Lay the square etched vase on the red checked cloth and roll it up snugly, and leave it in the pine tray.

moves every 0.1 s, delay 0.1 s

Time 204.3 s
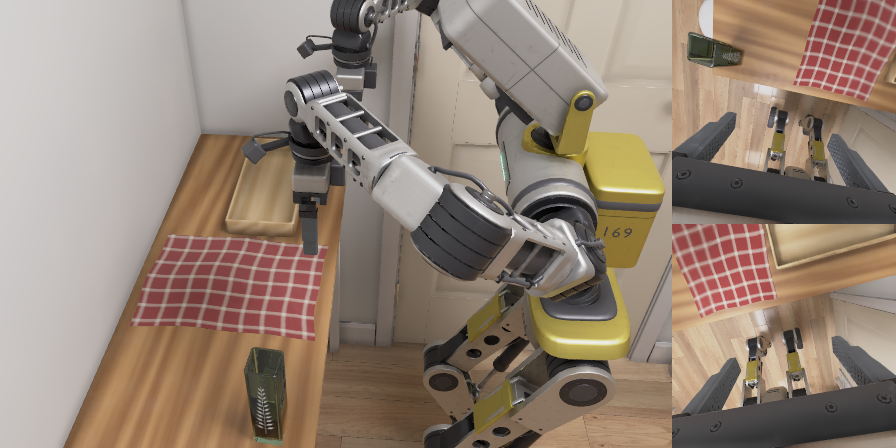C540 R507666516500600500510500599110e547622576 L492664442500600500510500600110e533615382

hold
B505500499
B518500498
B533500496
B541500494
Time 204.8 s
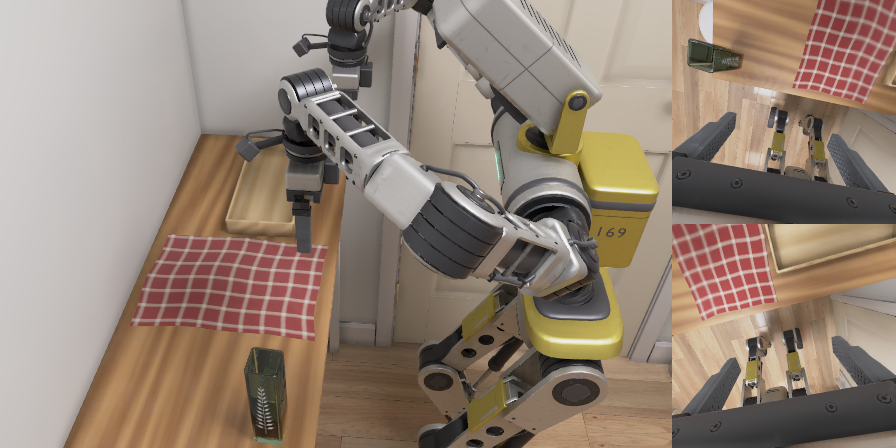C540 R500666518500600500511500599110e540622577 L485663443500600500511500599110e525615383

B538500495
B526500497
hold
hold
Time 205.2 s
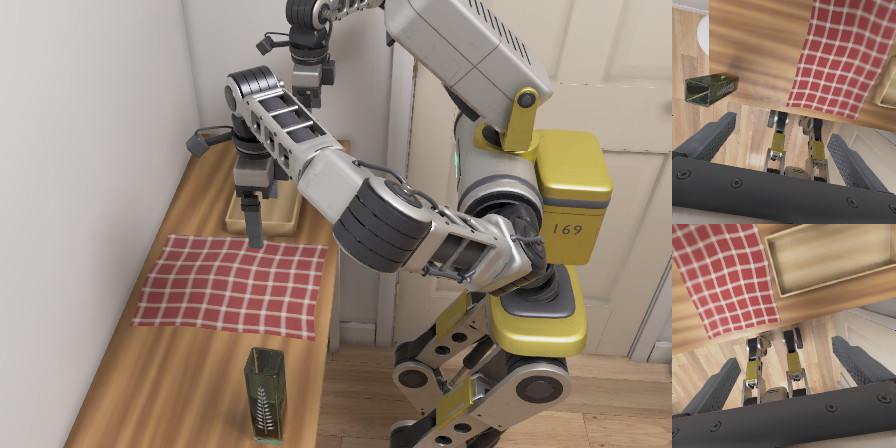C540 R488666520500600500512500599110e529622579 L472664445500600500512500599110e512615385

hold
hold
hold
hold
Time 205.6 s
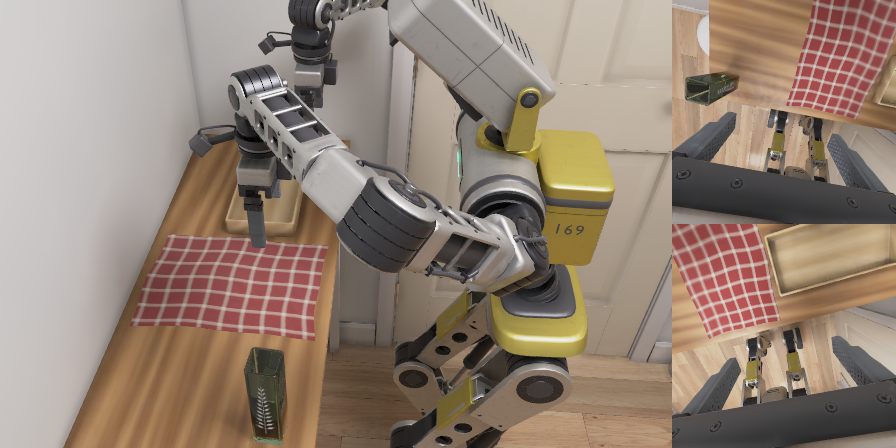C540 R489666520500600500512500599110e530622578 L473664445500600500512500599110e513615385

hold
R500501500 L500501500
R500507500e500507500 L500507500e500507500
R500516500e500516500 L500516500e500516500
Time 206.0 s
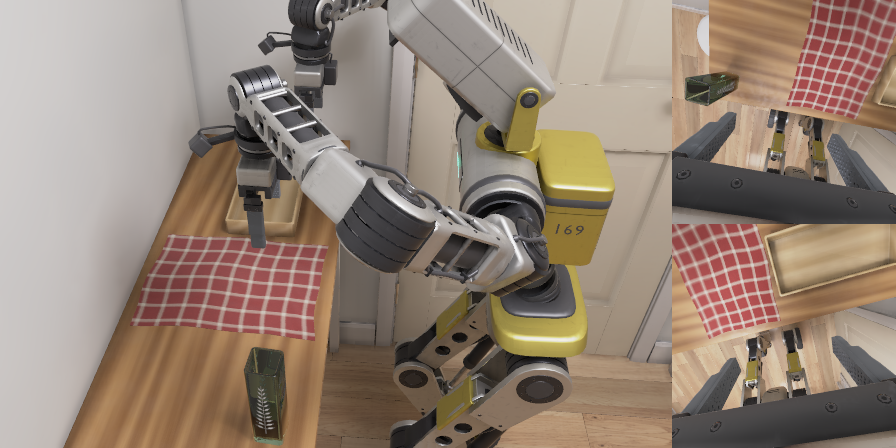C540 R489667520500600500512500599110e530623579 L474665445500600500512500599110e513617385

R500523500e500522500 L500523500e500522500
R500525500e500523501 L500525500e499523499
R500524500e499522501 L500524500e499522499
R500521500e500520500 L500521500e500520500
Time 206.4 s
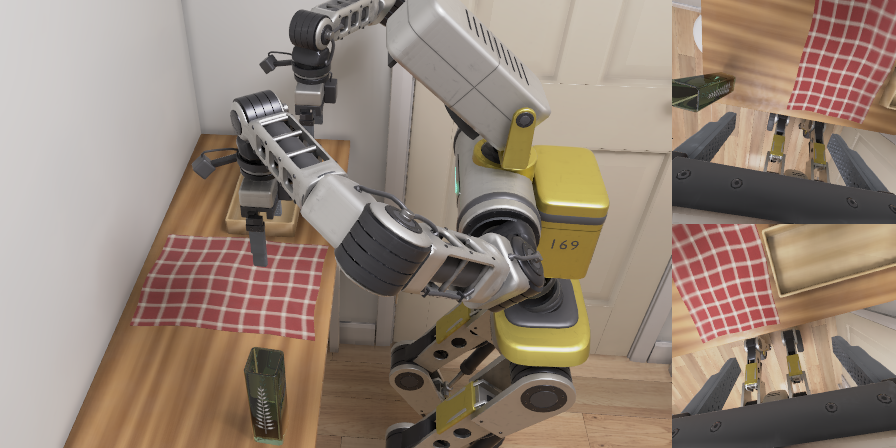C540 R489678520500600500512500599110e530633579 L473675445500600500512500599110e512626385

R500516500e501519499 L500516500e501519501
R500508500e501513499 L500508500e501513502
hold
hold
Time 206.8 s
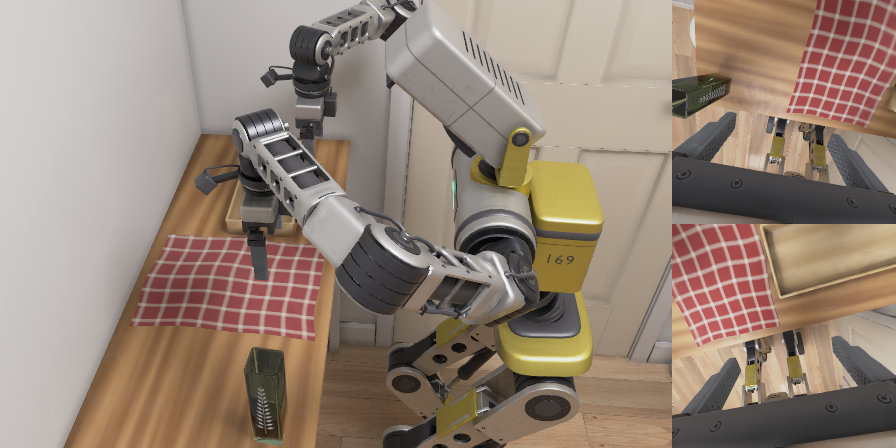C540 R489682520500600500512500599110e530639578 L473680445500600500512500599110e513632385

hold
hold
L502506497497494504490
L505511495494488508500
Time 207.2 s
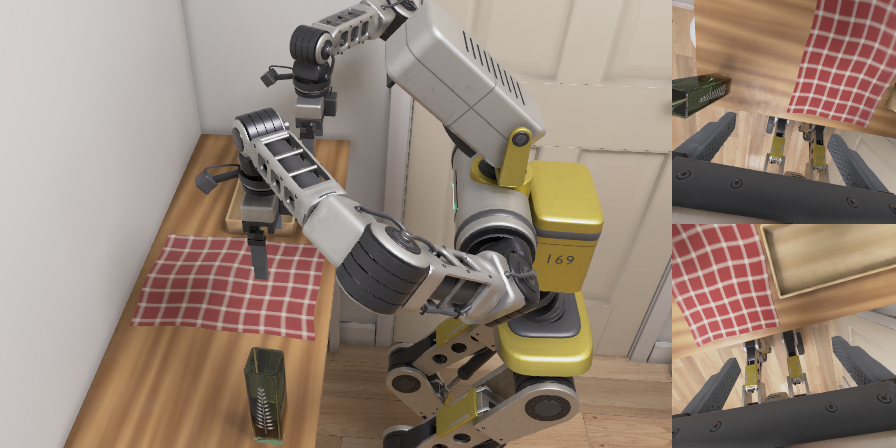C540 R489682520500600500512500599110e530639578 L474681445498600498508502600100e513631385

L508513494492485510500
L510515493492484511500
L511515493491483512500
L512515493490482513500e509484512
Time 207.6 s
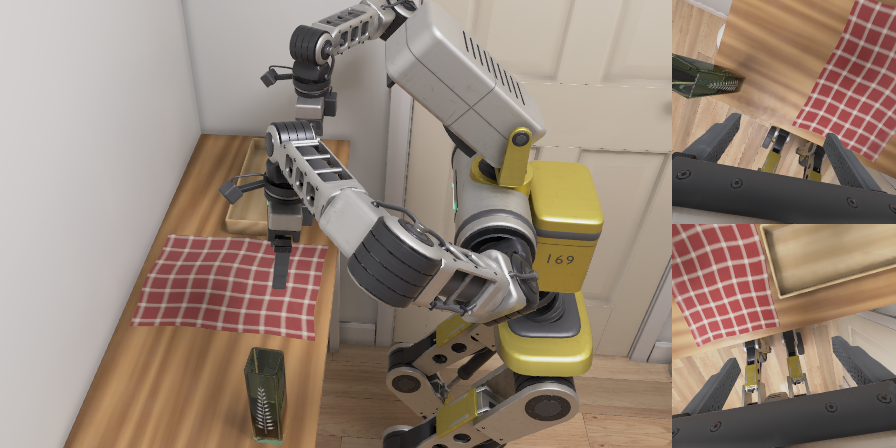C540 R489682520500600500512500599110e530639578 L478687442483597483483514598100e517628386

L512515493490481513500
L512515492490481513500e500489517
L510516490490480514500e493495518
L509516489490480514500
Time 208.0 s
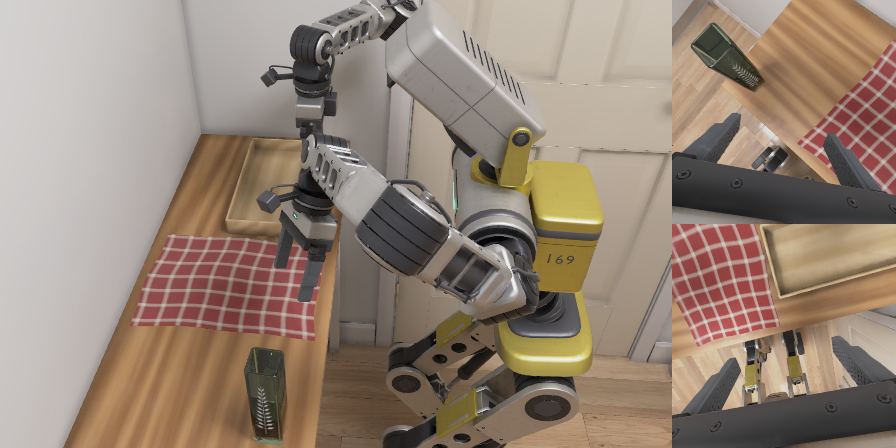C540 R489682520500600500512500599110e530638578 L483694438472588462452521585100e517622393

L507516488490481513500
L505515487490481513500
L502515485491481513500
L499514483491481513500
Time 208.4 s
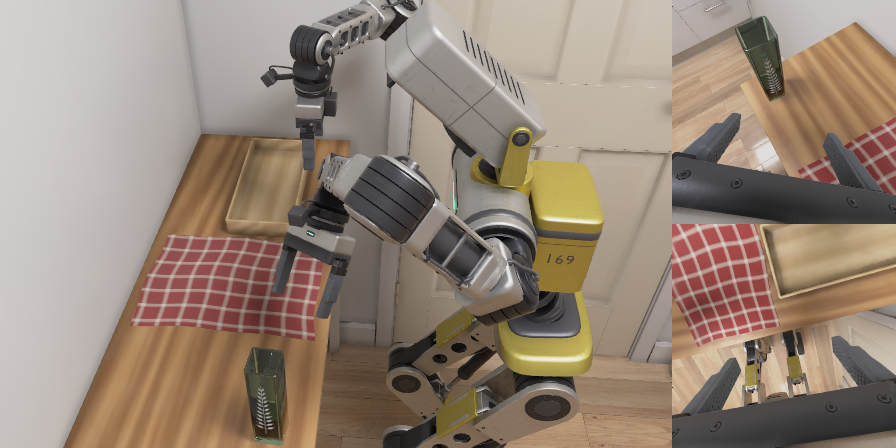C540 R489682520500600500512500599110e530638579 L485700432470575441426520564100e514620405

L494515479490481513500
L489515477490481513500
L485515474490480514500e479518514
L484515473490480514500e477523510
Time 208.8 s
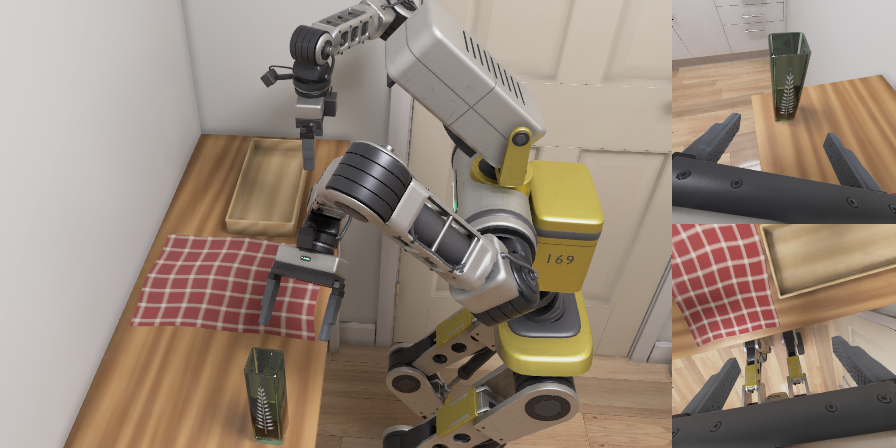C540 R489682520500600500512500599110e530638579 L481707422477558422407511536100e507625415

L486513477491483512500
L489509483493487510500
L494505490496493506500
hold
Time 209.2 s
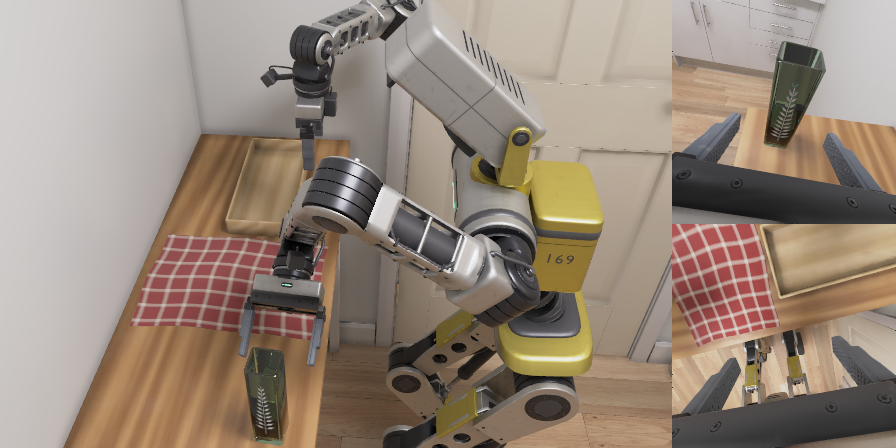C540 R489682520500600500512500599110e530638579 L476711414486547413401500516100e501631418

hold
hold
hold
R483508502500500503460 L498506490500500499485
R466516504501500506460 L496512478e494512476
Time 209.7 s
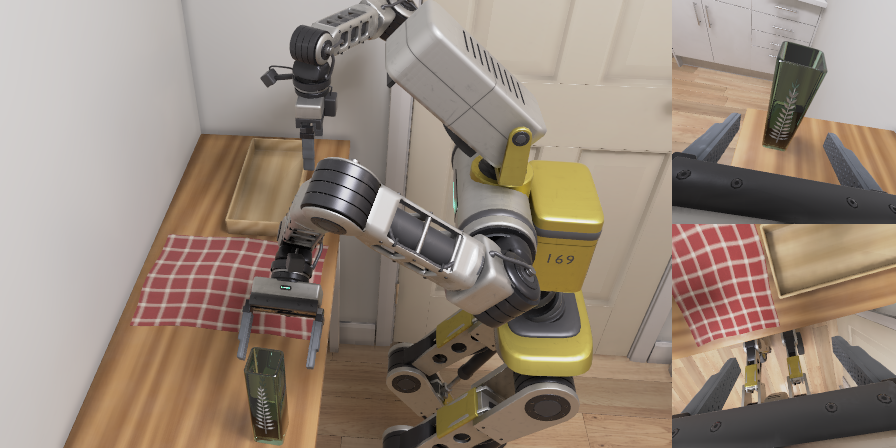C540 R488682520499600500512500599108e529639578 L476712414485547413401500516099e501632417

R455522504501500508460 L495516472e491520464
R451523505501500509460 L495516471e493522462
R448524506501499510500 L496513475e496519468
R445525507501499510500 L497511481500500500460e498515476
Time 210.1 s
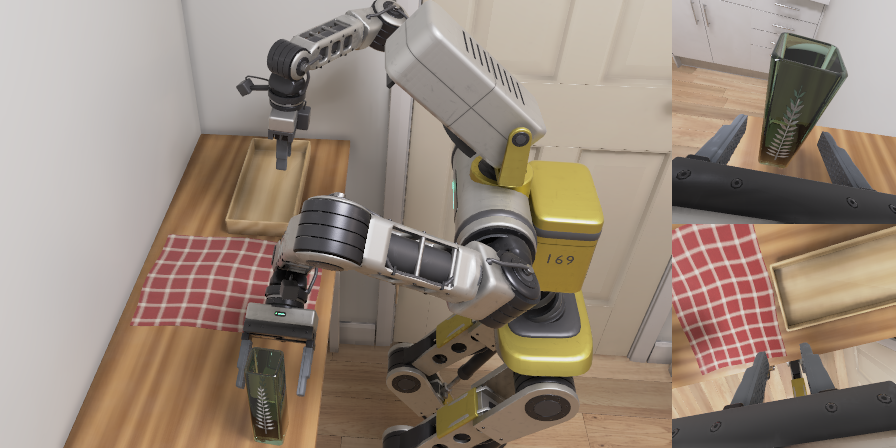C540 R468692522488599501511500599030e522644575 L474718402486547413401501516085e498640402

R444526507501500511500 L499506490500500501460e500508487
R444526507502500511500 L500500497500500501460
R445525506501500511500 L500493499500500500490
R448523505501500510500 L500485499500500500490
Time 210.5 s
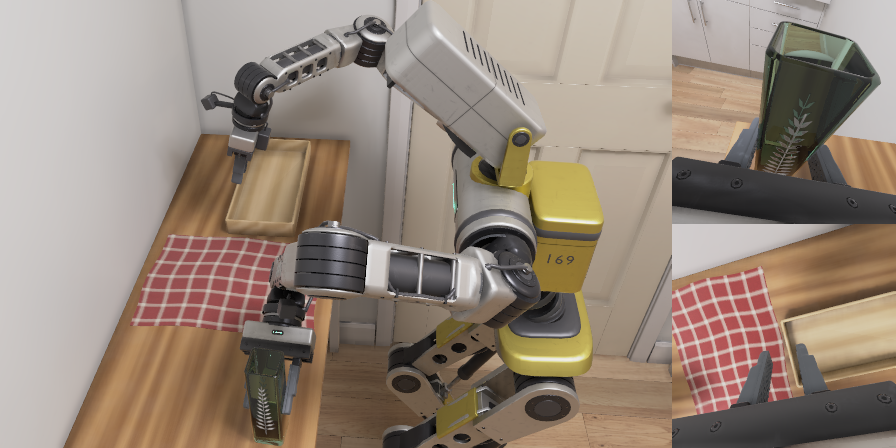C540 R444703525473596503511500599030e514652568 L473720398486547413401500516050e499642398

R454521506501500509500 L500481501500500500490
R459518505501499508500e486513483 L500483501
R466515504501499507500 L500489501
R475511503500500506500
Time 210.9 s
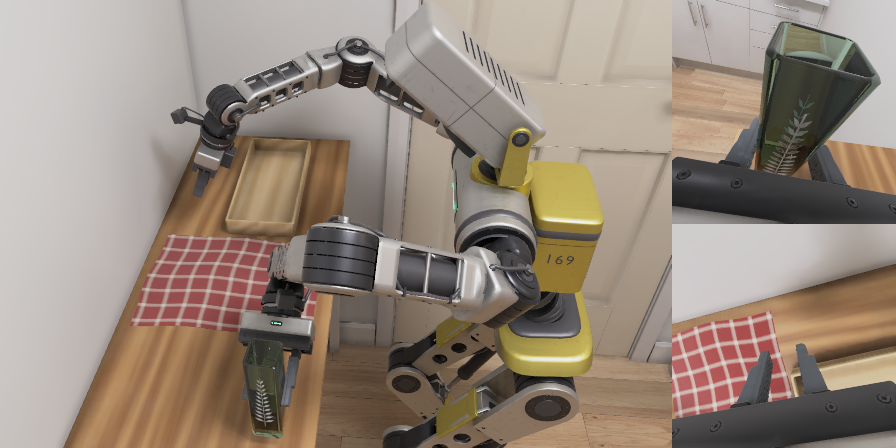C540 R425712527462592504510500599030e508658561 L473713398486547413401500516050e501638397

R487506501 L500499500
R495501500
hold
hold
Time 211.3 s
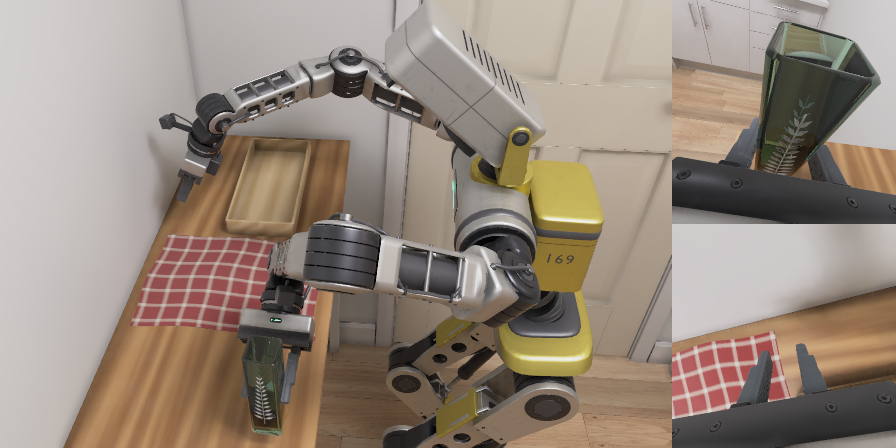C540 R420714528458591504510500599030e506660559 L473713398486547413401500516050e501638397

L496499517508500499500
L492499534517500498500
L489498543521499498500
L488498546523499497500
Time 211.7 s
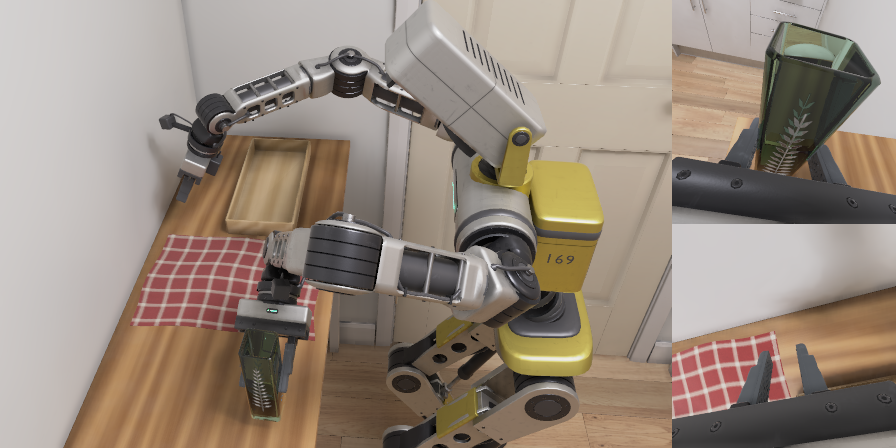C540 R420714528458591504510500599030e506660560 L471713407487561422401500516050e502638396

L487498550525500496500
L487499552526500497500
L487500552526499497500
L487502551525499497500e494509504
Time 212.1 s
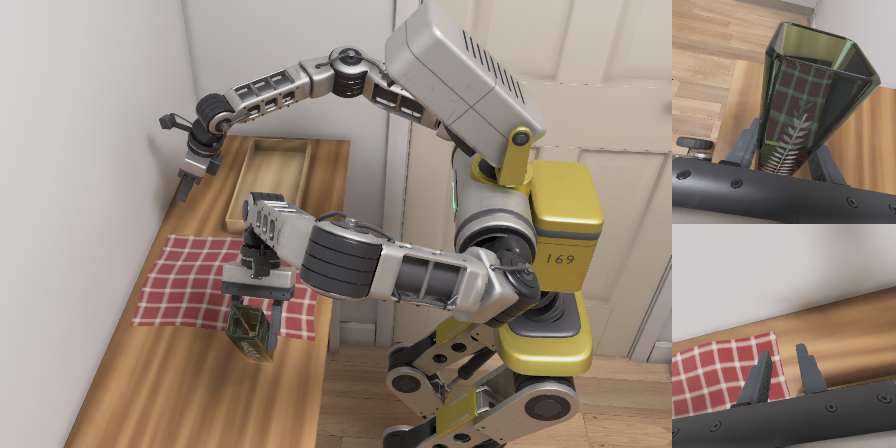C540 R420714528458591504510500599030e506660560 L465712429492586450401499514050e500640396

L487505549524499497500e493510505
L488508549524500497500e491514504
L488512550525500497500e489519503
L487516551526499497500e488524502
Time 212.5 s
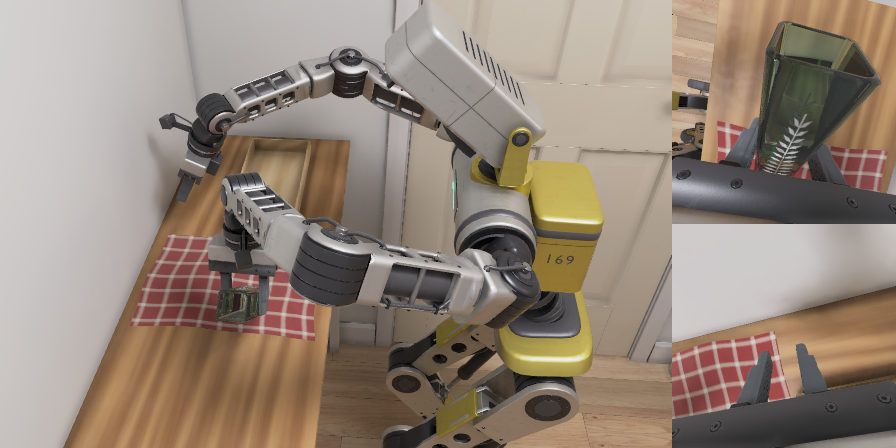C540 R420714528458591504510500599030e506660560 L460715450497599484401499513050e496647398

L487518552527499497500e488527503
L488519551527499497500e489530503
L489520548525499497500e490531504
L489519543522499497500e491530506
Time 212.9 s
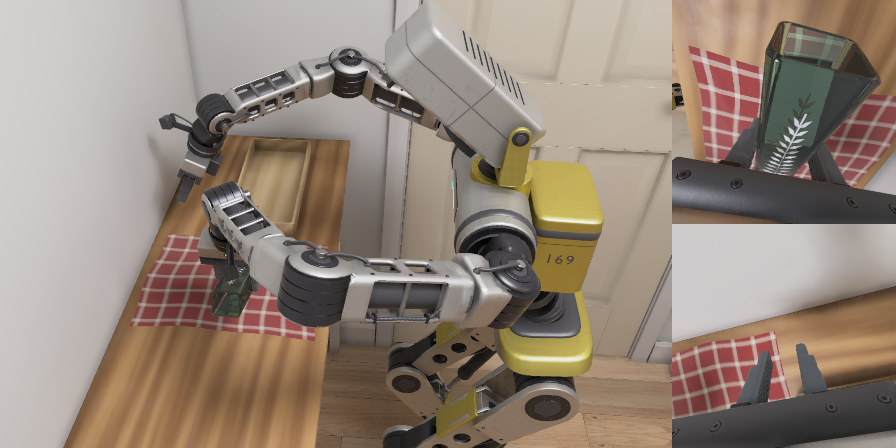C540 R420714528458591504510500599030e506660560 L454724472502597523401500511050e491659400

L490518537518499498500
L492517531514499499500
L495515522508500500500
L497512514504500500500
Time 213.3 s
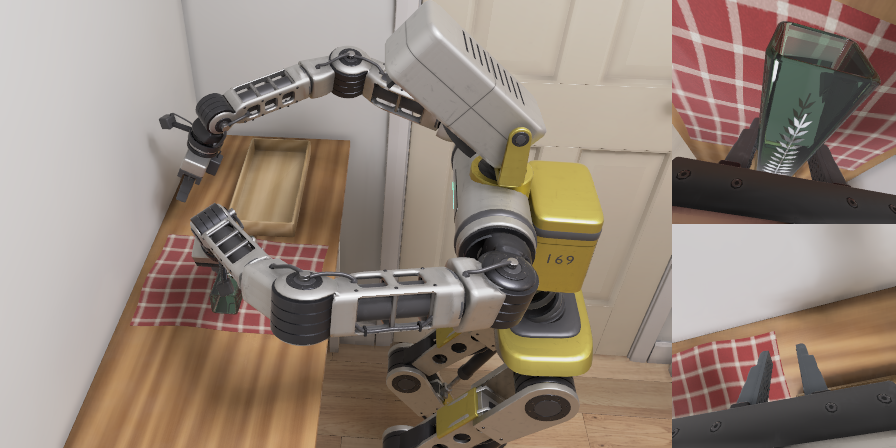C540 R420714528458591504510500599030e506660560 L451732487505589545401500510050e488670405

L499511506
L500510500
L501508497
L501507497
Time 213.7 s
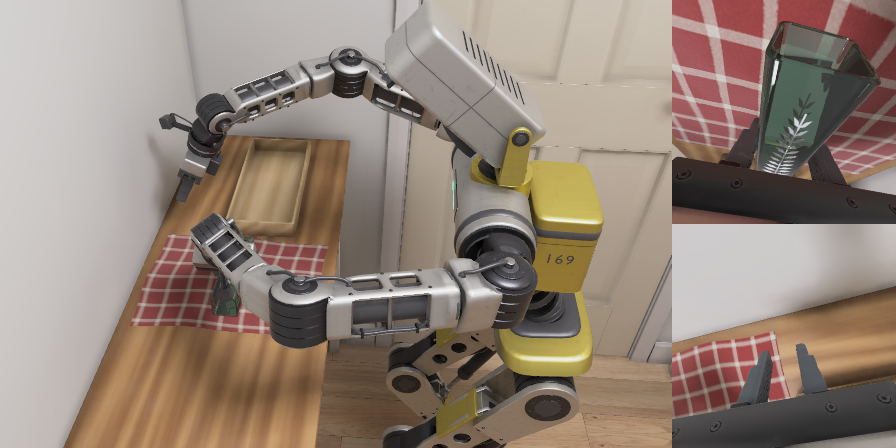C540 R420714528458591504510500599030e506660560 L450736489505588547400500510050e488672406

L501507497
hold
hold
R500500500
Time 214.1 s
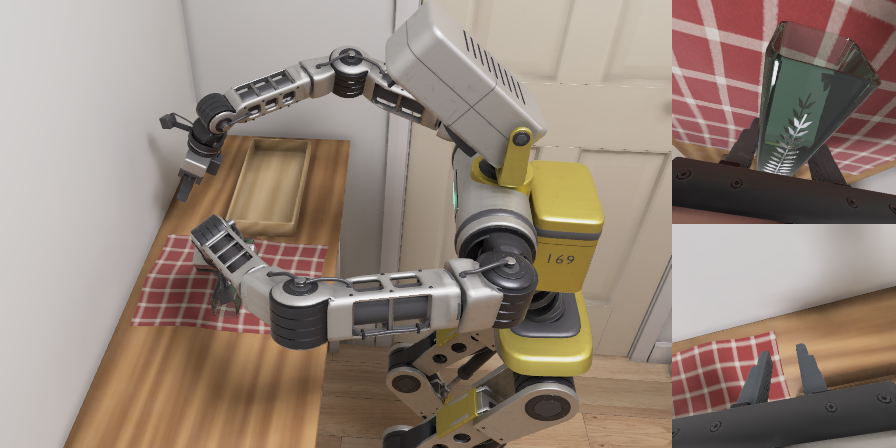C540 R420714528458591504510500599030e506660560 L450736489505588547400500510050e488672405

L501508498499500500525
hold
hold
hold
L501500500
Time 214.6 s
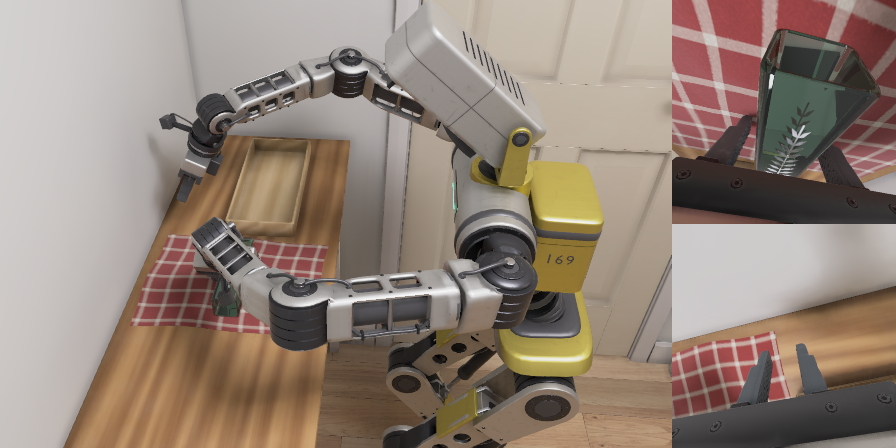C540 R420714528458591504510500599030e506660560 L450738489504588546400500510075e488673405

L501489500
L500475500
L499468499500501500500
L497471497500502501500
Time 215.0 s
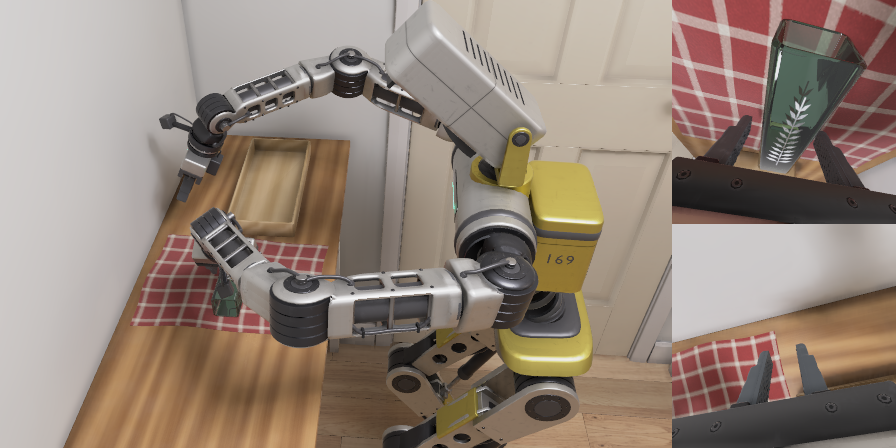C540 R420714528458591504510500599030e506660560 L450729489505589546401500511075e488669405

L493475494498505503500
L490480490496509505500
L486485487494514507500
L482489483492518510500
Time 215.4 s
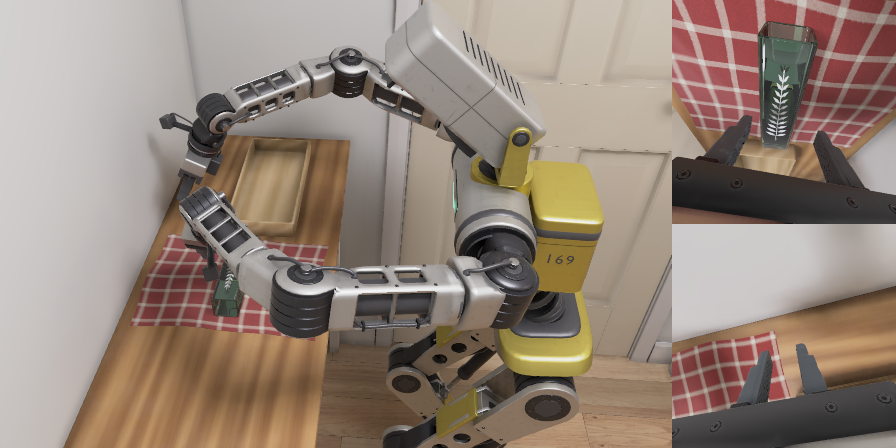C540 R420714528458591504510500599030e506660560 L446720484504591541403494524075e488665406

L479493481490522512500
L476496480489525513460
L474499478488527515460e499493512
L472502478487528516466
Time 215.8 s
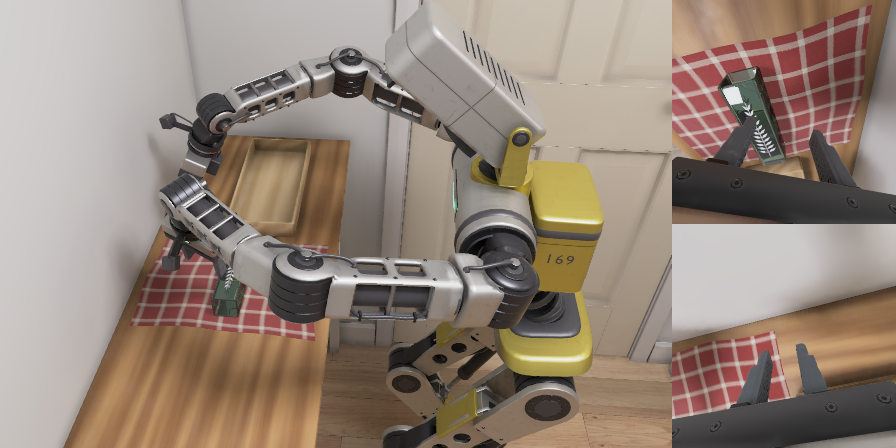C540 R420714528458591504510500599030e506660560 L436718476498597525421483559035e488662411

L471505479487529516500
L470509481487529516500
L470511484487528516500
R498503498 L470513486488527515500
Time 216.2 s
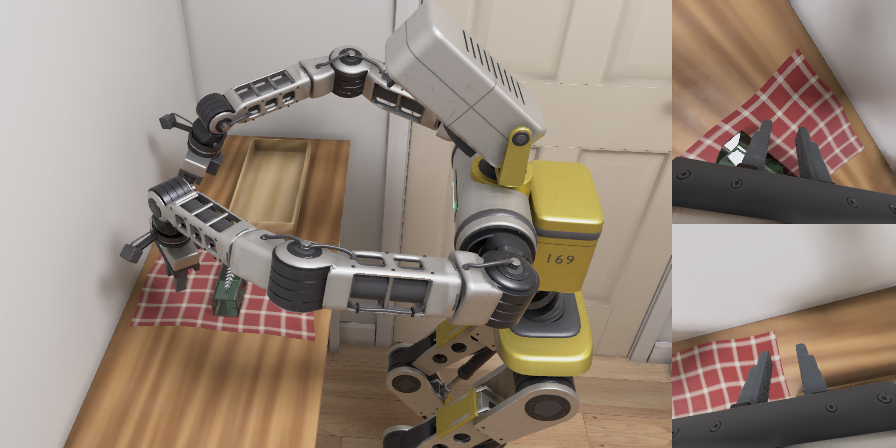C540 R420714528458591504510500599030e506660560 L423721467481598510458483589030e487663414

R490518490 L471515490489525514500
R482534481 L472518494490523513500
R478542476 L472522499490523513500
R479541477 L473524501490521512500
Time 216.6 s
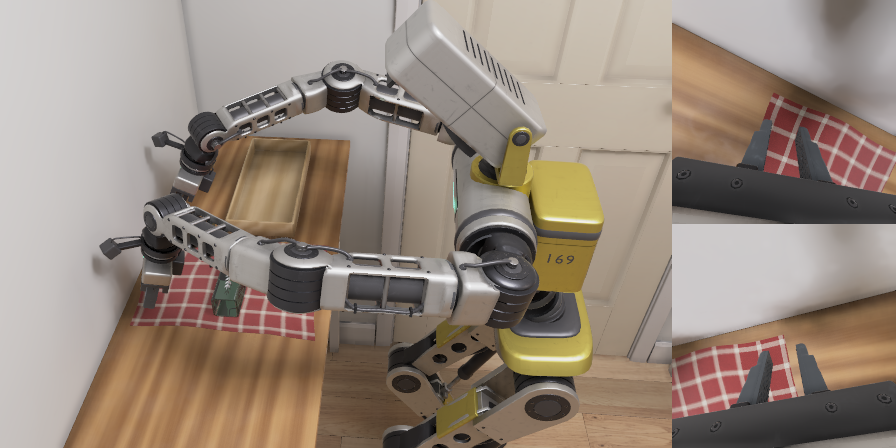C540 R413727521458591504510500599030e501668549 L410729464465593505496493600030e486668418

R485532484 L480521502493514508500
R491520491 L487517502497507504500
R497512497 L495512501
R500510499 L500510501
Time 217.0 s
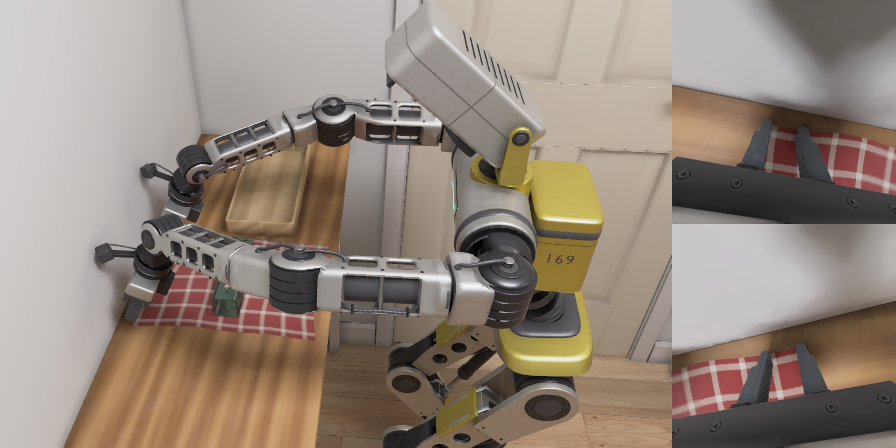C540 R409737516458591504510500599030e499677538 L404737465458591504510500599030e486675423

R501507502 L502508500
R501506502 L502506500
L502507499
hold
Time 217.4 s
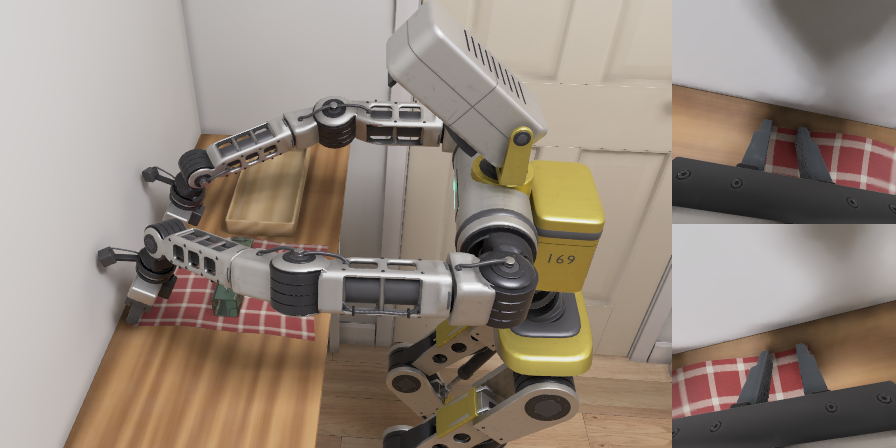C540 R409738516457590504510500599030e499677539 L404738465457590504510500599030e486675422

hold
R500505499501500499490 L502505502500500499490
R500503497501500499490 L502503504500500499490
R500503496500500499490 L501503505500500499490
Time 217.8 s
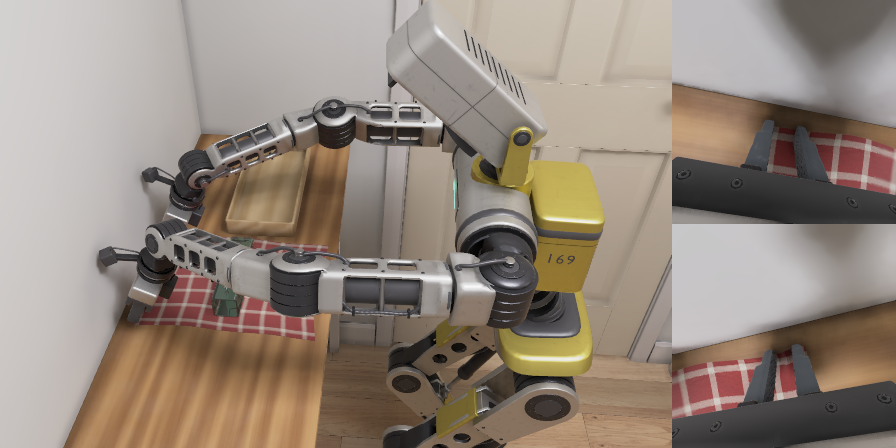C540 R409738516457590505510500599020e499677538 L405738465457590504510500599020e486675422

R500503496500500499490 L501503505500500499490
R500503497500500499495 L501503505500500499491
R500503497500500500495 L501503503500500499495
R500503497
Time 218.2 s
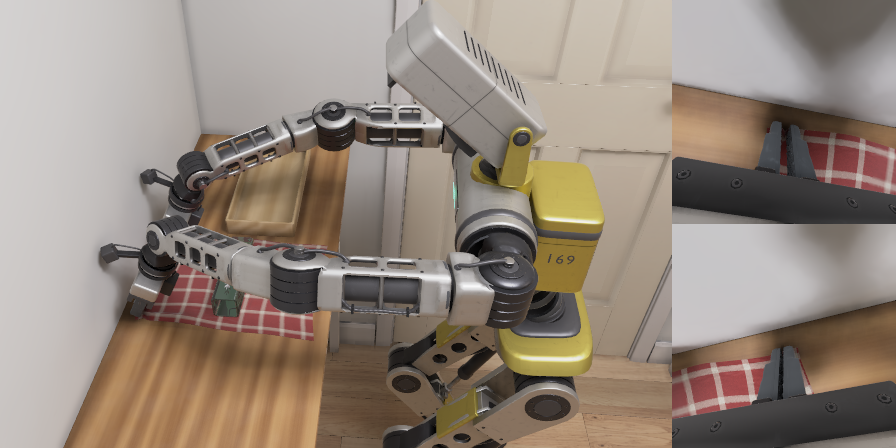C540 R409738514457590505510500599002e499677537 L405738467457590504511500599002e486675424

R500502499 L501502501
R502498499 L502499501
R504494499 L504494500
R505488500 L505488499
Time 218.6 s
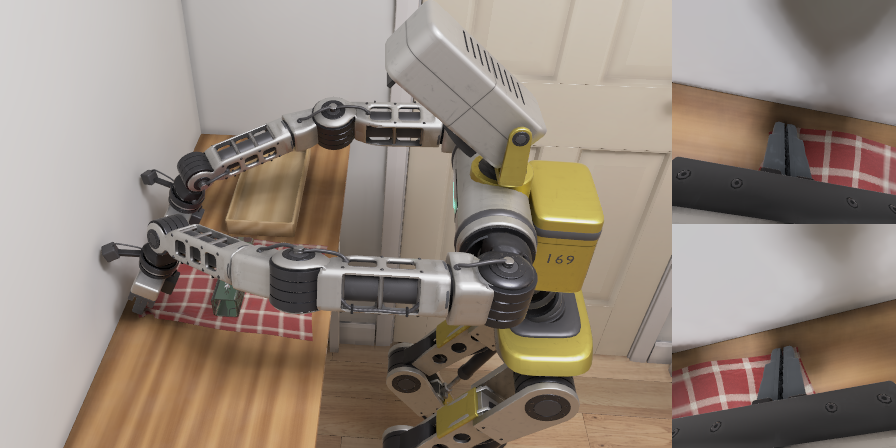C540 R410737514458591505510500599002e499676538 L406737468458591504511500599002e486674423

R506486499 L505486499
R504491500 L504491500
hold
hold
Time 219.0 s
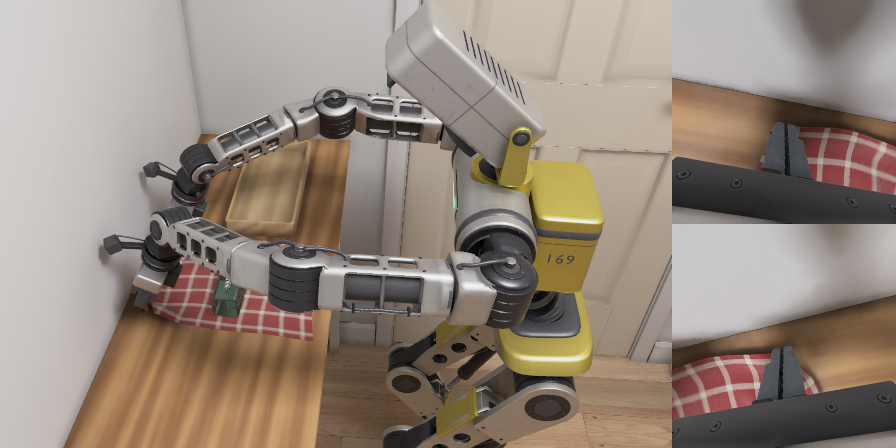C540 R411733514458590505510500599002e500673541 L407733467458591504511500599002e486671421

hold
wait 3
R510489498 L510489499
R520477497 L519477498
R527470498 L526469497
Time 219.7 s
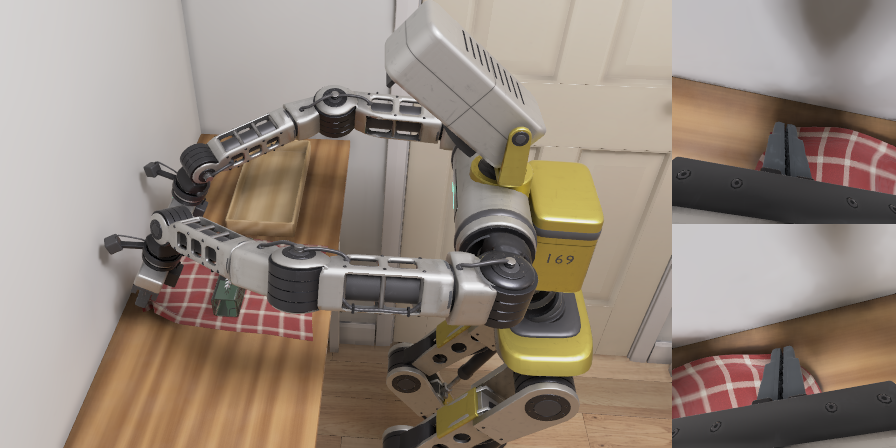C540 R414730513458591505510500599002e501668546 L410730467458591504511500599002e487666416

R529471497 L529470497e508470478
R532470497e513471522 L532470497e510470478
R536469496 L535470496
R540476496 L539476496
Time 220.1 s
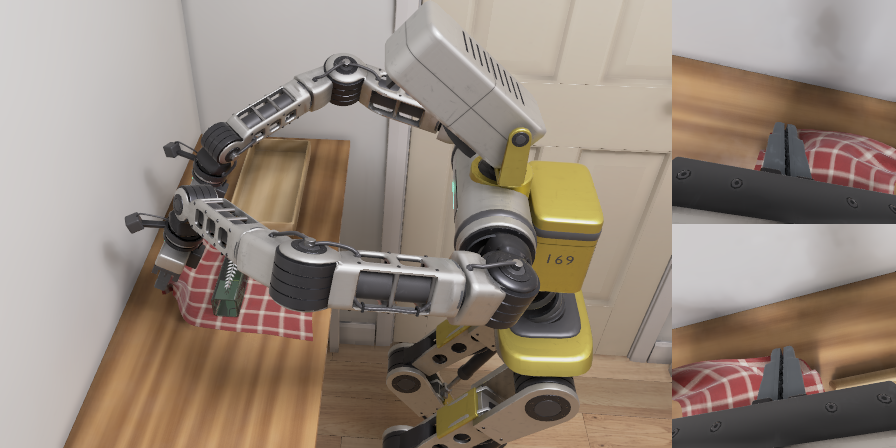C540 R428717512457590505510500599002e507656557 L423716466458590504511500599002e491654406

R542485496 L543485496
R544494496 L545495495
R545501495 L544502495
R542510495 L541510496
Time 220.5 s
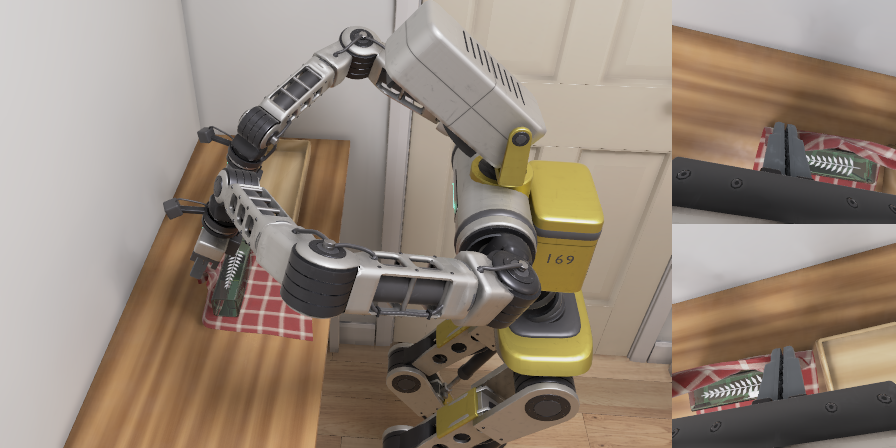C540 R447711510457590504510500599002e513649566 L442711464457590504511500599002e496648396

R538517496e507496509 L537517496
R531522497 L531522496
R525525497 L525525497
R517527498 L517527499e497506501
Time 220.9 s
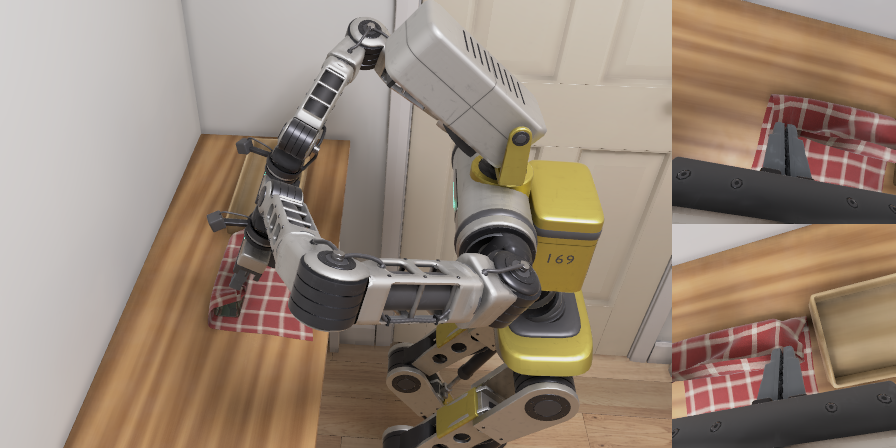C540 R462719508457590504510500599002e515649569 L457719462458590504511500599002e497650392

R510527499 L510527500
R503523500 L503523500
R499519500500500499524 L499518500500500500524
R498511500 L498510500
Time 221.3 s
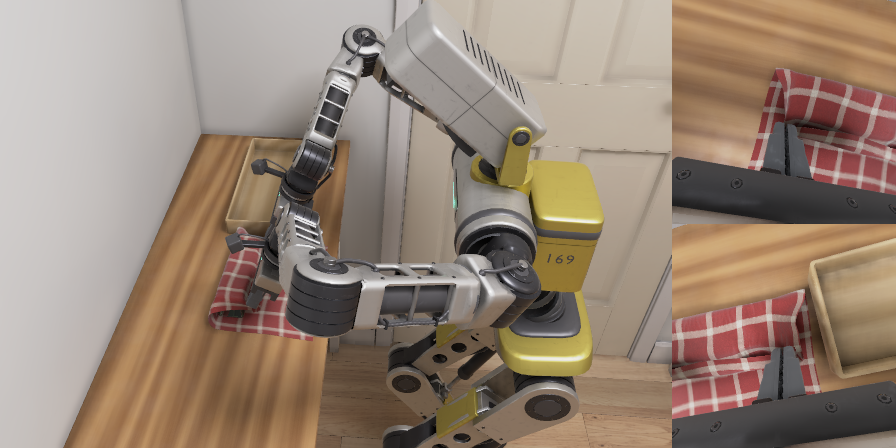C540 R465729508458591505510500599002e513654568 L461729462458591504511500599002e495653394

R499504500500500500500 L499504500
hold
R501498500 L501498500
R503488499 L503489500
